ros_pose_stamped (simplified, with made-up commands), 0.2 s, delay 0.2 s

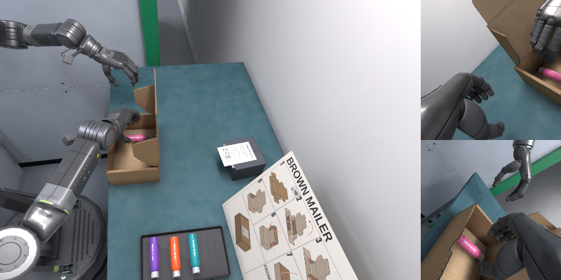R 470 46 953, 34 18 -92, 7 97 22, 51, tips 15 14 125, 21 80 126, 4 80 126, -12 80 122, -27 82 110. L 468 244 989, 24 -8 -97, -92 30 -25, 52, tips 15 -13 124, 21 -80 125, 3 -81 125, -12 -81 122, -27 -83 109. Base. Camera 549 -560 1671, 20 58 -79, 97 -21 9
right_pose: {position: {x: 0.4704, y: 0.0456, z: 0.9530}, orientation: {x: 0.053, y: 0.979, z: 0.101, w: 0.167}}
right_gripper: {position: 0.0509}
right_thumb: {thumb_x: 0.0151, thumb_y: 0.0143, thumb_z: 0.1245}
right_index: {index_x: 0.0210, index_y: 0.0801, index_z: 0.1256}
right_middle: {middle_x: 0.0041, middle_y: 0.0804, middle_z: 0.1256}
right_ring: {ring_x: -0.0124, ring_y: 0.0801, ring_z: 0.1218}
right_little: {little_x: -0.0272, little_y: 0.0821, little_z: 0.1096}
left_pose: {position: {x: 0.4680, y: 0.2444, z: 0.9888}, orientation: {x: -0.582, y: 0.803, z: -0.104, w: 0.075}}
left_gripper: {position: 0.0523}
left_thumb: {thumb_x: 0.0152, thumb_y: -0.0131, thumb_z: 0.1239}
left_index: {index_x: 0.0208, index_y: -0.0801, index_z: 0.1251}
left_middle: {middle_x: 0.0035, middle_y: -0.0806, middle_z: 0.1253}
left_ring: {ring_x: -0.0124, ring_y: -0.0807, ring_z: 0.1216}
left_little: {little_x: -0.0274, little_y: -0.0829, little_z: 0.1093}
base: {forward: 0.0000, left: 0.0000, turn_left: 0.000}

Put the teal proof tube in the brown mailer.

right_pose: {position: {x: 0.4335, y: -0.0421, z: 0.9787}, orientation: {x: 0.040, y: 0.989, z: 0.028, w: 0.138}}
right_gripper: {position: 0.0526}
right_thumb: {thumb_x: 0.0151, thumb_y: 0.0131, thumb_z: 0.1245}
right_index: {index_x: 0.0209, index_y: 0.0806, index_z: 0.1256}
right_middle: {middle_x: 0.0041, middle_y: 0.0808, middle_z: 0.1256}
right_little: {little_x: -0.0271, little_y: 0.0819, little_z: 0.1095}
left_pose: {position: {x: 0.4679, y: 0.2443, z: 0.9887}, orientation: {x: -0.582, y: 0.803, z: -0.104, w: 0.075}}
left_thumb: {thumb_x: 0.0152, thumb_y: -0.0132, thumb_z: 0.1239}
left_index: {index_x: 0.0215, index_y: -0.0800, index_z: 0.1251}
left_middle: {middle_x: 0.0035, middle_y: -0.0808, middle_z: 0.1254}
left_ring: {ring_x: -0.0124, ring_y: -0.0813, ring_z: 0.1216}
left_little: {little_x: -0.0273, little_y: -0.0831, little_z: 0.1097}
